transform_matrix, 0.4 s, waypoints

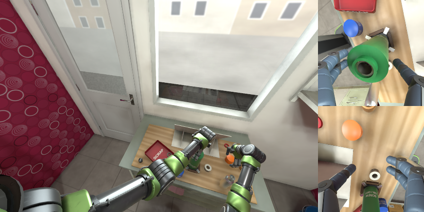R 514 -471 164, 0 0 -100, -100 -9 0, 62, tips 0 -40 145, 12 39 147, -12 39 147. L 520 -239 198, -21 16 -97, 76 -59 -26, 91, tips 0 55 146, 12 -54 147, -12 -53 146. Base. Camera 118 3 982, 75 6 -66, 8 -100 0
right matrix: 0.089 -0.996 -0.004 0.514 -0.996 -0.089 -0.002 -0.471 0.002 0.004 -1.000 0.164; gripper: 0.062; thumb: 0.000 -0.040 0.145; index: 0.012 0.039 0.147; middle: -0.012 0.039 0.147
left matrix: 0.613 0.763 -0.206 0.520 0.790 -0.591 0.162 -0.239 0.001 -0.262 -0.965 0.198; gripper: 0.091; thumb: 0.000 0.055 0.146; index: 0.012 -0.054 0.147; middle: -0.012 -0.053 0.146
base: 0.000 0.000 0.000

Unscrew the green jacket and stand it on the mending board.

right matrix: 0.089 -0.996 -0.004 0.514 -0.996 -0.089 -0.002 -0.470 0.002 0.004 -1.000 0.165; gripper: 0.063; index: 0.012 0.040 0.147; middle: -0.012 0.040 0.147
left matrix: 0.611 0.764 -0.207 0.519 0.791 -0.590 0.162 -0.239 0.001 -0.263 -0.965 0.199; gripper: 0.090; thumb: 0.000 0.053 0.146; index: 0.012 -0.052 0.147; middle: -0.012 -0.050 0.146
base: 0.000 0.000 0.001
